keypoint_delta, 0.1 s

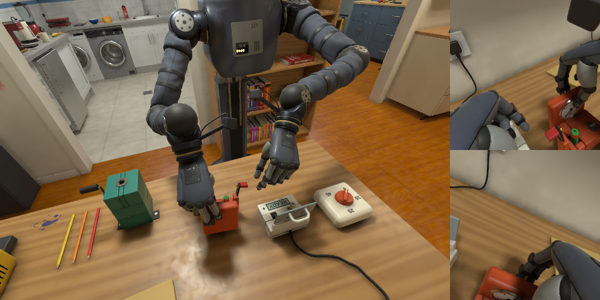R -52 411 281, 17 99 2, 10 0 -100, 16, tips 13 30 124, 24 60 125, 6 62 126, -10 43 56, -22 42 51. L 61 388 351, -46 88 -12, -4 12 99, 14, tips 15 -26 125, 15 -67 126, 7 -43 74, -10 -40 66, -21 -39 59. Camera 513, -4 63 77, 100 7 0

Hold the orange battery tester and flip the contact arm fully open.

R491496484499500492502500523t504525491i497486494m500490496r500500500l500500500 L527480530528510484525507493t500500500i500500500m500500500r500500500l500500500
